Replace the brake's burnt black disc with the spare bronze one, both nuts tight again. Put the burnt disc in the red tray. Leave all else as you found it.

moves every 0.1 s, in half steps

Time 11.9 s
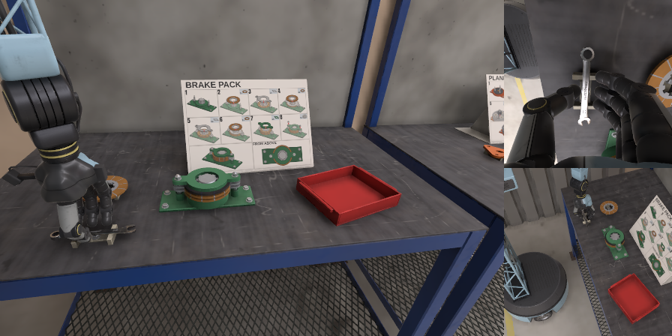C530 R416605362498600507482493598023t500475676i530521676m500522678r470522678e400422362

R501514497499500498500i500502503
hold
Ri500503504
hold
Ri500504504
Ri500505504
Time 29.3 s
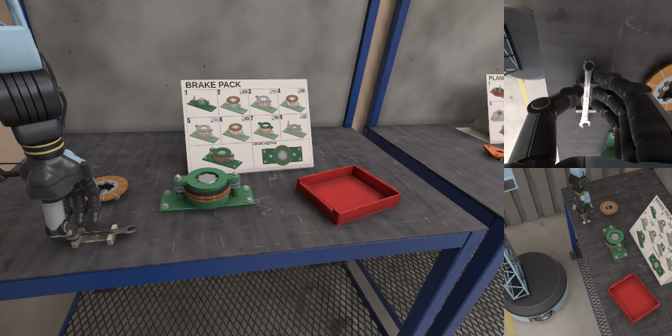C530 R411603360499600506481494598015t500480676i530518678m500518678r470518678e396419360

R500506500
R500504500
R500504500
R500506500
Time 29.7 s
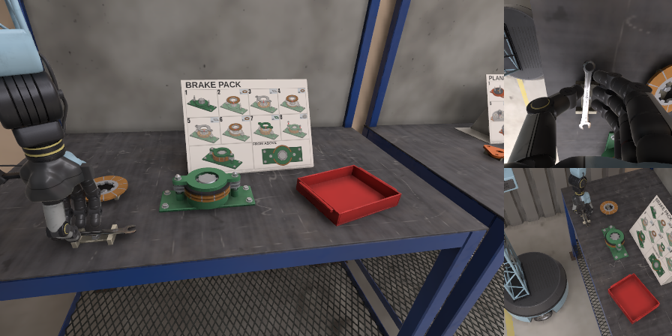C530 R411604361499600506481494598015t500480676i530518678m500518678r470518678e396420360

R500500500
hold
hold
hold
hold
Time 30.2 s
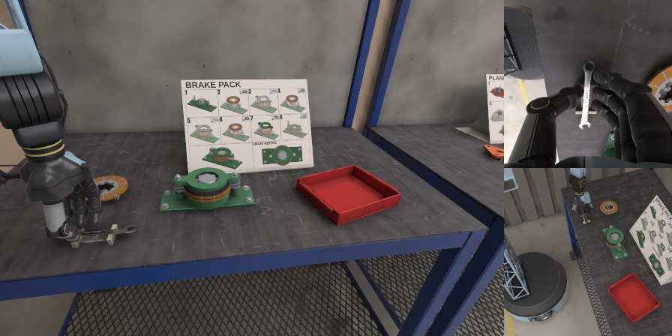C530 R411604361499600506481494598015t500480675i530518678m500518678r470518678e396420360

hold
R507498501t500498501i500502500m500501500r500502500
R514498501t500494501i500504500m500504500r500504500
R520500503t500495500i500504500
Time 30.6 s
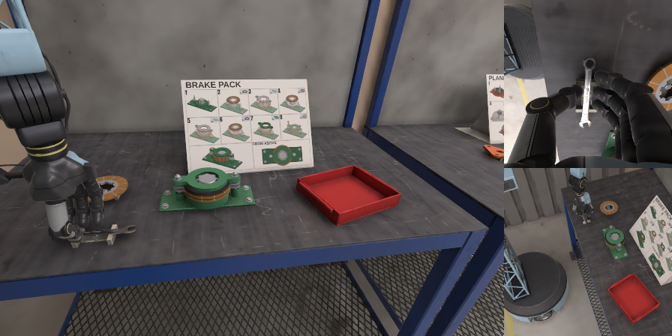C530 R413604361499600506481494598020t500477676i530520678m500520678r470520678e397420361

R518504504t500497500
R511508503
R505512502500502500500
R502512499
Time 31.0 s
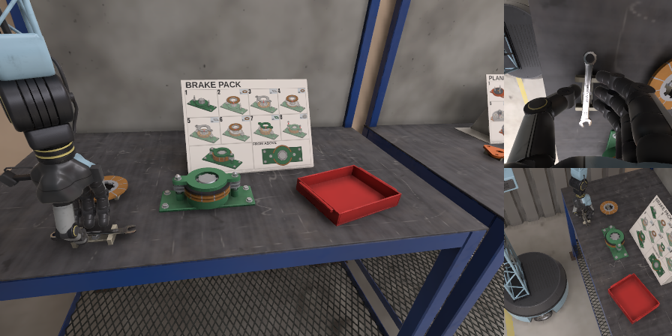C530 R415606361499600506482494598023t500476676i530522678m500522678r470522678e399422362

R500512500
R500508500
hold
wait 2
R500502500i500501501
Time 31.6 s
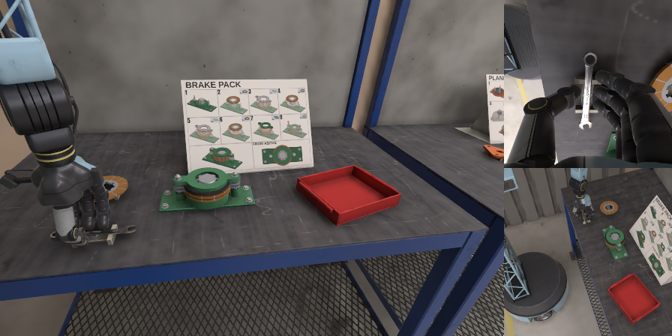C530 R415607361498600506482494598023t500476676i530521678m500522678r470522678e399423362

hold
hold
Ri500501501
hold
Ri500502501
hold
hold
R500502500
hold
Ri500502500
R500500500
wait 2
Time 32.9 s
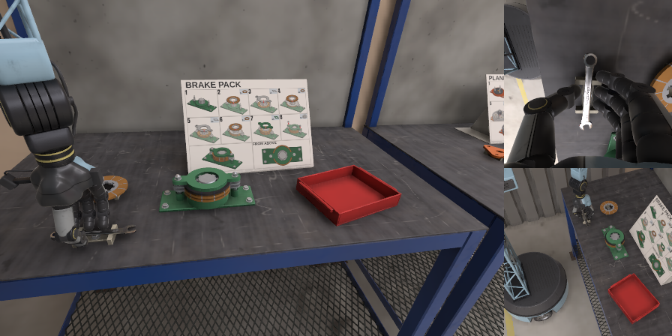C530 R415607361499600506482494598023t500476676i530522678m500522678r470522678e398423362

Rt500504500i500497500m500496500r500496500
Rt500505500i500495500m500494500r500495500
Rt500505500r500495500
Rt500505500i500495500m500494500r500494500
Rt500505500i500494500m500494500r500494500
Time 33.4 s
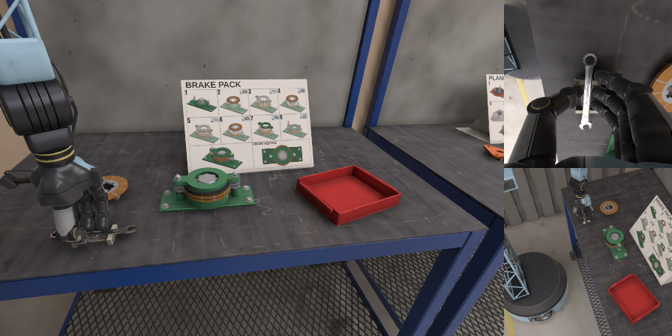C530 R415607361499600506482494598012t500480676i530519678m500516678r470516678e398423362

Rt500506500i500494500m500494500r500494500
Rt500500499i500494499m500499499r500500499
Rt500506498i500497499m500496498r500497499
Rt500515494i500493497m500491497r500492497
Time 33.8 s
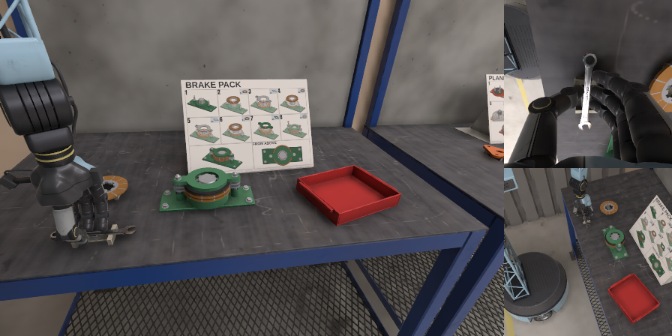C530 R415607361499600506482494598010t500481676i530515679m500514679r470514678e398423362

Rt500524489i500489495m500487495r500487495
Rt500526487i500487494m500485494r500486494
R500500500r500486494
hold
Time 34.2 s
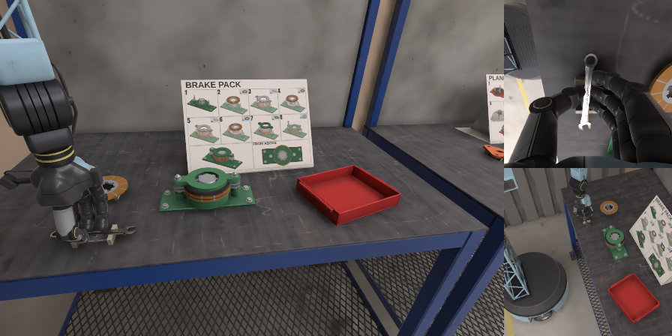C530 R415607361499600506482494598007t500483676i530515678m500514679r470513678e398423362

R500494500t500524488m500485494
R500484500
R500468500
R500454500
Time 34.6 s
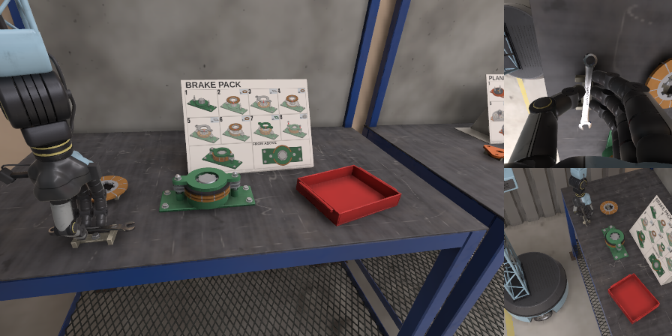C530 R415603361499600506482494598007t500483676i530514678m500514679r470513678e399420361

R500436500
R501422502
R510422513500494500500
R523440533500488500500
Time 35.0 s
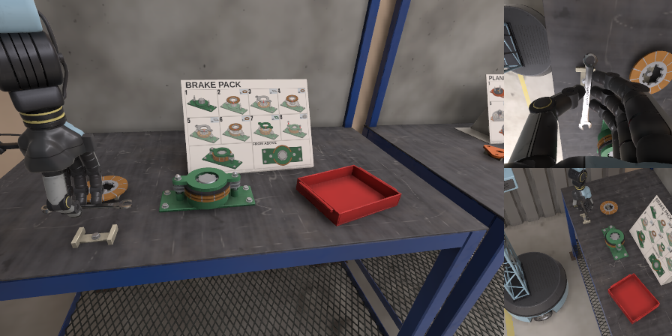C530 R416588363499600507480493598007t500483676i530514678m500514679r470513678e403406357

R539466556500480500500
R550488577500474500500
R556500583501472502500
R555508577503472501500
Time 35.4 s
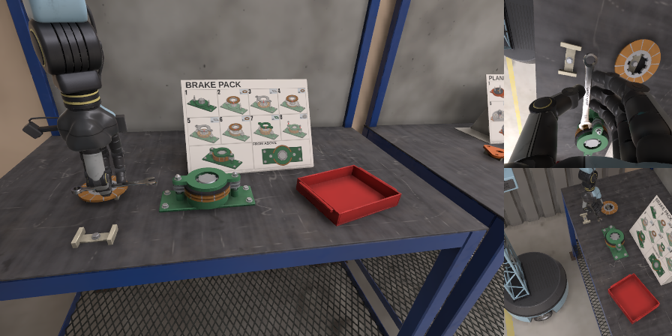C530 R426586377497600507463493593007t500483676i530514678m500514679r470513678e423402358

R543516561503478501500
R522528536
R508530514501496502500
R499520503
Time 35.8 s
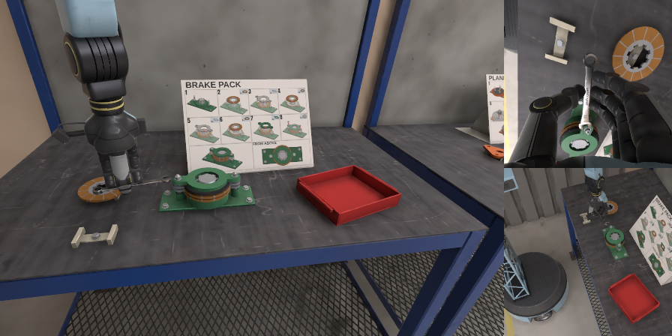C530 R430591384496600507455492589007t500483676i530514678m500514679r470513678e436407360

hold
hold
hold
hold
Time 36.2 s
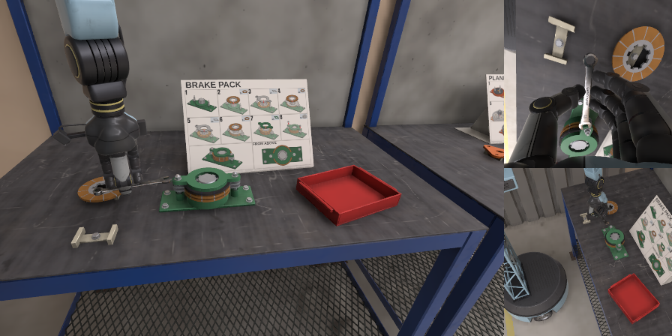C530 R430591384496600507455492589007t500483676i530514678m500514679r470513678e436408360

R503500501
R506500503502500499500
R507502505
R507502505502500499500
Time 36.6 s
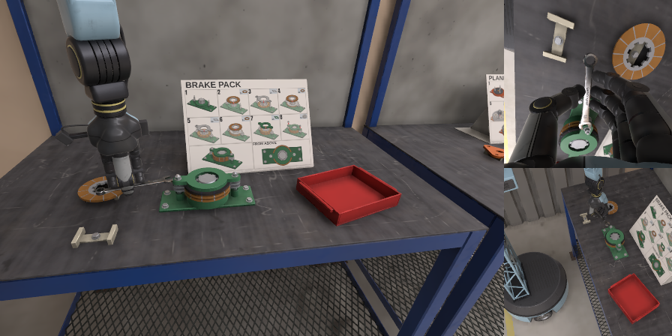C530 R431592385496600508455491589007t500483676i530514678m500514679r470513678e435408361

R508502507
R511500508503500501500
R509500509
R509498509
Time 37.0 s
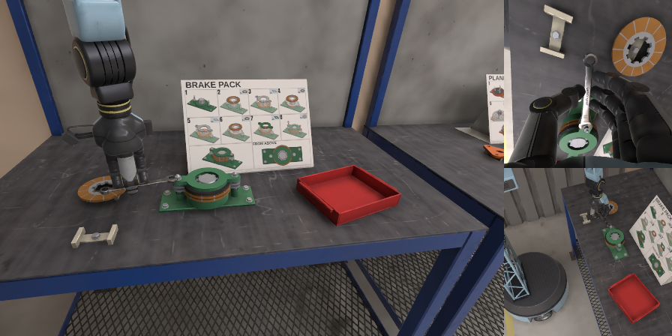C530 R433592386496599509455490589007t500483676i530514678m500514679r470513678e437409361

R509498509
R509498509
R509500509
R508500507
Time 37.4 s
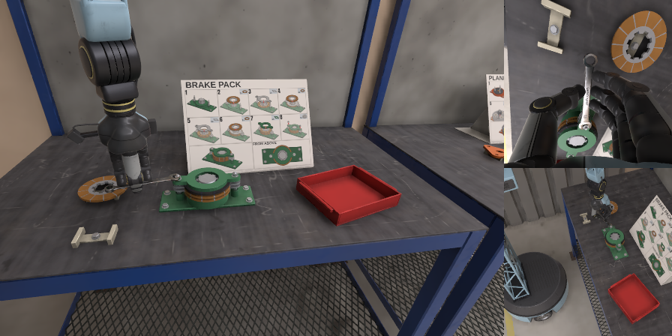C530 R435592388496599509455490589007t500483676i530514678m500514679r470513678e440409361

R508500507
R507500505
R506500503
hold
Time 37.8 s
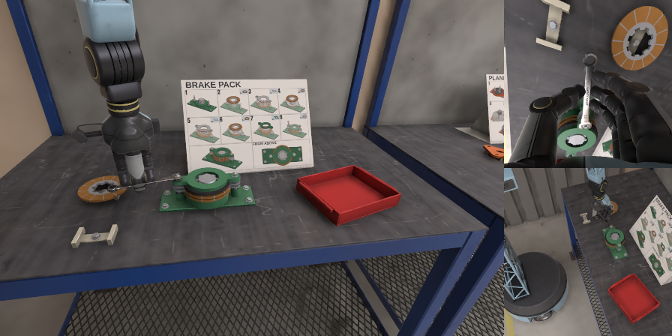C530 R436592389496600509455490589007t500483676i530514678m500514679r470513678e442409361

R501498502
hold
hold
R506500494500492500500
R509500488500482500500
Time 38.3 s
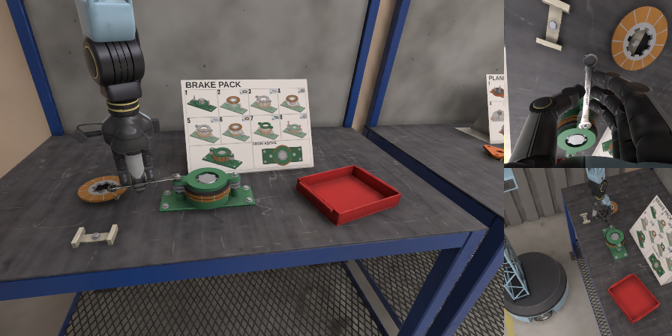C530 R436592388496600509454490588007t500483676i530514678m500514679r470513678e443409360

R512498484500476500500
R514498483500476500500
R516500480499478498500t500523489i500486495m500484493r500485494
R520500478499476498500
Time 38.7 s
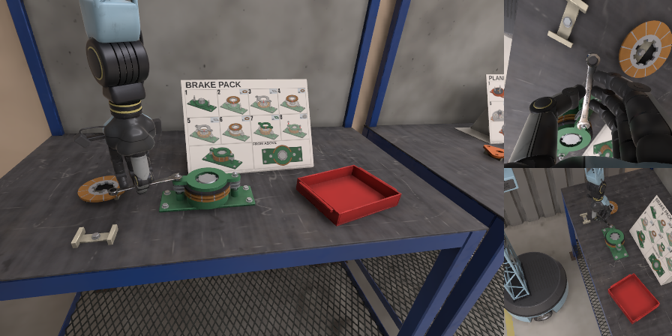C530 R438592386494599508441490580007t500484675i530517678m500515679r470513678e446409360

R521498477499470498500
R526498474499466498500
R529498474499464498500
R530498476500464500500
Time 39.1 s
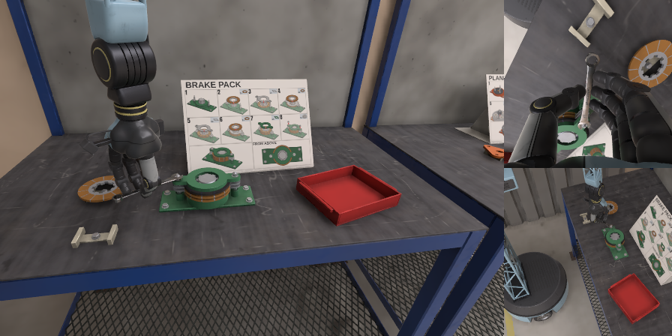C530 R441592382493600507427490567007t500484675i530517678m500515679r470513678e451409359

R532500480500464500500
R531500482500464500500
R531500485499464498500e582508479
R530498488499464498500
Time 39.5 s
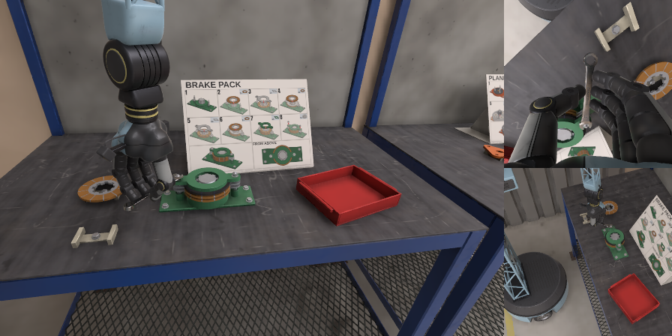C530 R446592378491600505412490547007t500484675i530515678m500514679r470514679e464409356

R531498490500464500500
R527498492500468500500
R514500497500488500500
R496500500500506500500
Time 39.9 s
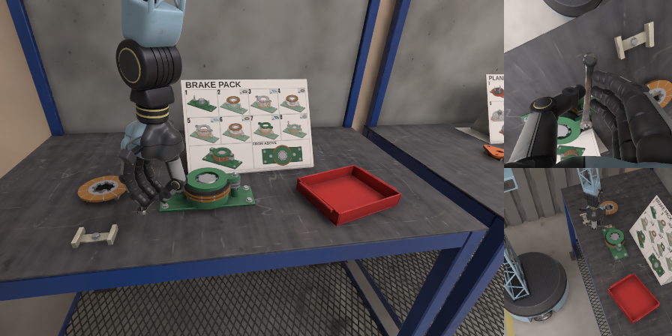C530 R452592376491600503404491526007t500484675i530514678m500514679r470514679e480412351

R489500497500510500500i500488495m500483493r500482492
R493500488
R499500478500502500500
R500496475
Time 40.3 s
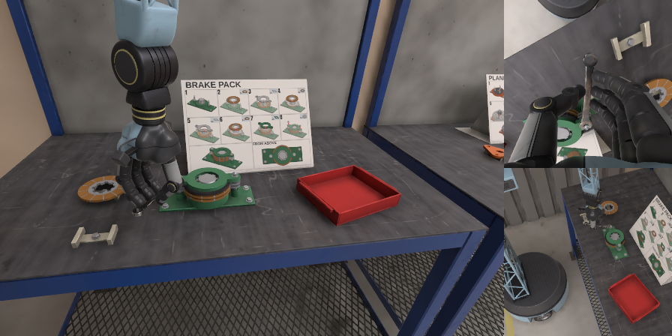C530 R450592374491600503405490530007t500484676i530514678m500514679r470514679e471410353

R499478478
R504462482
R521466488500498500500e545474470
R537482497500494500500e581494464
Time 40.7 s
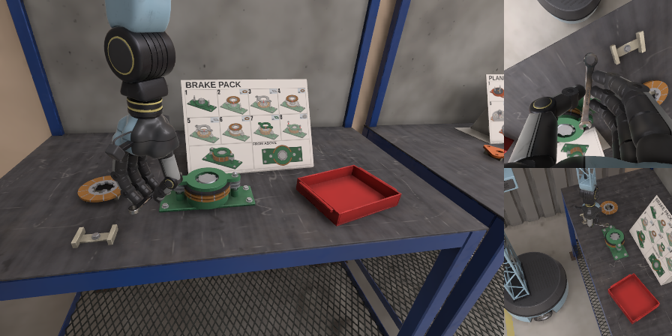C530 R452586371491600504405491529007t500484676i530515678m500514679r470513678e468403352

R546492504500492500500e599508460
R554492506500492500500e596508458
R573494507500488500500e601512450
R590498509500486500500e603520447
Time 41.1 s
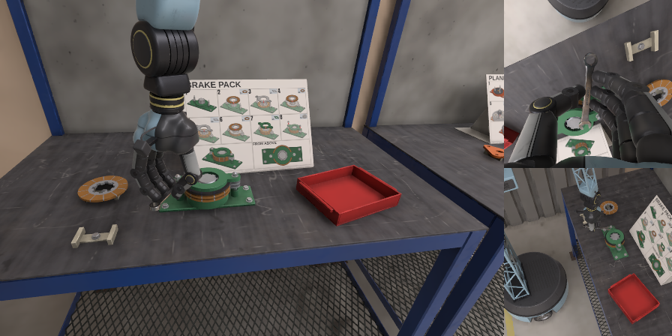C530 R463585372492600503403491523007t500484676i530515678m500514679r470513678e487405343

R605500512500484500500e602520440
R613500513501482502500e589520443
R607502511501482502500e585528443
R596506512501484502500
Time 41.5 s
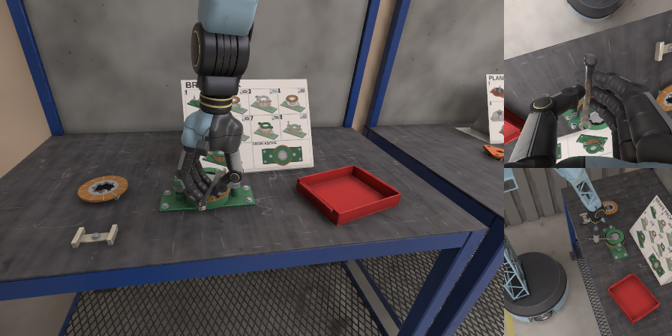C530 R484585374491600501401491511007t500484676i530515678m500514679r470513678e507409332

R568518507500488500500
R536530503
R508524502
hold
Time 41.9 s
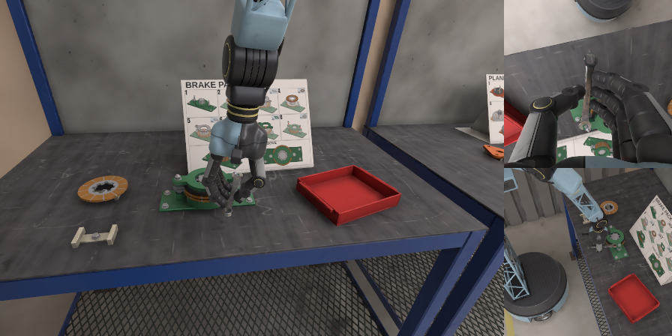C530 R494590375490600500401490506007t500484676i530515678m500514679r470513678e515417327

hold
hold
hold
R498500501
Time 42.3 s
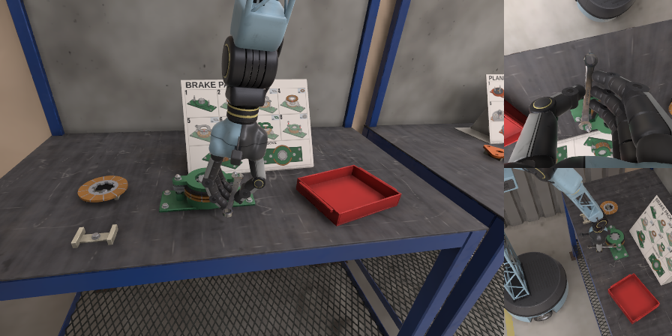C530 R494590375490600501401490506007t500484676i530515678m500514679r470513678e515416327

hold
hold
R498500501
R497504502501498497500
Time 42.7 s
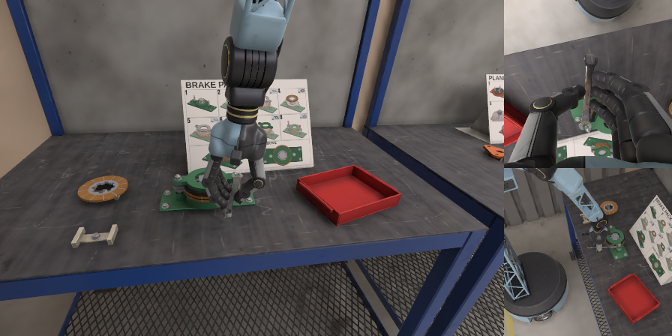C530 R494590375491600501401491506007t500484676i530515678m500514679r470513678e515416327

R496506505
R494508506501498497500
R497506506499498498500
R497504506499498498500
